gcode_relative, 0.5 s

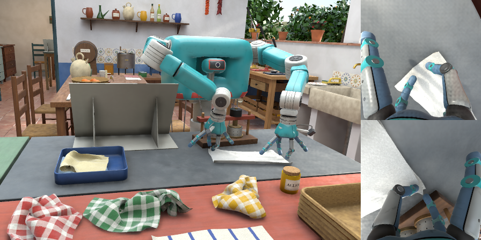R 418 -129 26, -24 -1 -97, -97 -3 24, 16, tips 0 -15 123, 96 0 108, 0 15 123, -93 0 112. L 563 112 26, 0 1 -100, 100 -8 0, 30, tips 0 22 124, 96 0 108, 0 -22 125, -96 0 108. Base. Camera 1489 -644 452, -91 32 -26, 32 95 4

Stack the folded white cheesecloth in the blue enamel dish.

T1 G91 G1 X3.6 Y-0.8 Z17.2 A0.3 B-2.0 C0.7 S16.4
T1 M100 (ring) 1.3 0.0 1.2
T2 G91 G1 X-14.8 Y24.0 Z34.2 A0.0 B0.0 C0.0 S27.2
T2 M100 (thumb) 0.0 -0.6 -1.2
T2 M100 (middle) 0.0 1.4 -0.4
